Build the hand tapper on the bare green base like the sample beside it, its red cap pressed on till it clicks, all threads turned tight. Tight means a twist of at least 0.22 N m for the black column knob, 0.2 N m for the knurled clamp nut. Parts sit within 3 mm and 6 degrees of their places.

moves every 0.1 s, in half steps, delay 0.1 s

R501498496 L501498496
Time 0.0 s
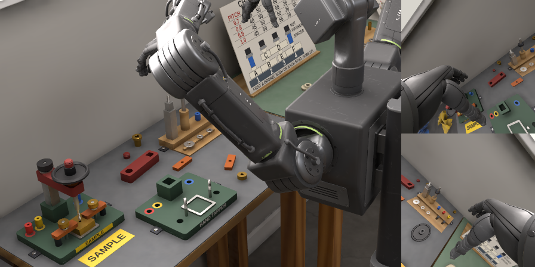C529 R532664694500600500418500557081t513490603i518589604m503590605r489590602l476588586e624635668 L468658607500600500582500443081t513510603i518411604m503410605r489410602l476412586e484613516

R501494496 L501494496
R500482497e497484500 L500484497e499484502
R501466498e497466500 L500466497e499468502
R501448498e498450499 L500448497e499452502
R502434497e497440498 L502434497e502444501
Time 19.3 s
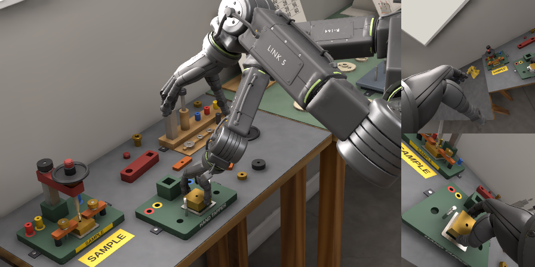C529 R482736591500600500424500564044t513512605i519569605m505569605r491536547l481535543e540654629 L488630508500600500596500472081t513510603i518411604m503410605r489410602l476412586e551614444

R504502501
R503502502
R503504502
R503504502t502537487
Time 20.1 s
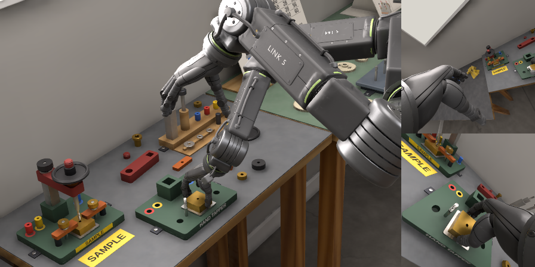C529 R482738591499600499424500565044t512512605i519568605m505569605r491536547l481535543e540656629 L488630508500600500596500472081t513510603i518411604m503410605r489410602l476412586e551614444

hold
hold
hold
R502496501
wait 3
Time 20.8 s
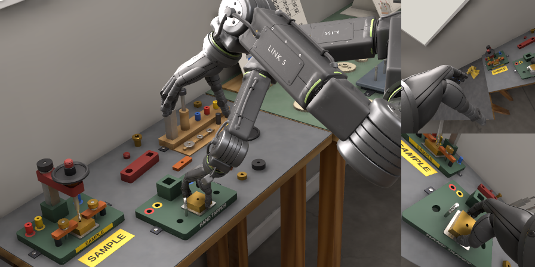C529 R482738591499600499424500565044t512512605i519568605m505568605r491536547l481535543e540656629 L488630508500600500596500472081t513510603i518411604m503410605r489410602l476412586e551614444

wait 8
R502498501t503531491i499484497m500485496
Rt501512498i500494499m500494499
Rt500499500i500501500m500501500
Rt500499500
R504498501t500499500i500502500m500502500
Rt500499500i500502500m500502500
Rt500496500i500505500m500505500r500500501l500500501
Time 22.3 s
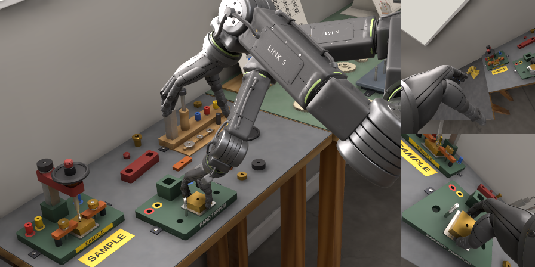C529 R482738591499600499424500565049t512509604i519570605m505571605r491536547l481535543e540656629 L488630508500600500596500472081t513510603i518411604m503410605r489410602l476412586e551614444

Rt501492500i500508500m500508500r500499503l500499503
Rt501495500i500505500m500505500r501497504l501497503
Rt501498500i500501500m500501500r500499505l500499503
R502496501t500501500i500497500m500497500l500500502
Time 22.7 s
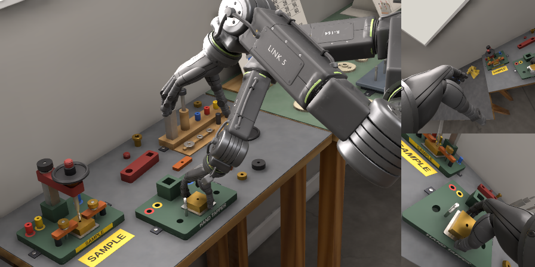C529 R482738591499600499424500565062t512503605i519577605m505577605r492534550l482533545e540656629 L488630508500600500596500472081t513510603i518411604m503410605r489410602l476412586e551614444

R504478505t500501500r500499503l501500502
R507456510t500502500r500500503l501499504
R518438539500496500500t500507500i500494500m500494500
R530434573500490500500t500512500i500489500m500488500l500500502e527444581
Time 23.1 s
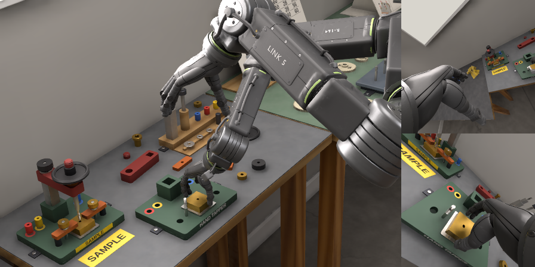C529 R482735592499600499424500565057t513504605i519574605m505574605r492534555l482532549e540654630 L488630508500600500596500472081t513510603i518411604m503410605r489410602l476412586e551614444

R543446606500484500500t500511500i500489500m500488500e545442610
R551462624500480500500t500503500i501496500m500496500e560450616
R555476635501478498500t501508499i500496499m500496499r500500499l500500499e575460620
R557486636501478498500t500499500i500498500m501498500r500499500l501500500e584468614
